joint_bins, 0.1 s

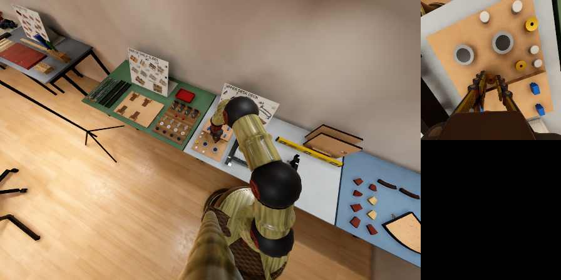R joints -42 38 46 72 0 24 -119, 458 388 34, 0 0 -100, 33 94 0, 23. Torso joints 429. Base. Camera 32 225 1056, 36 18 -92, 44 -90 0

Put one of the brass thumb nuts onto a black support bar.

128 120 127 133 128 132 124 1 128 128 128 128
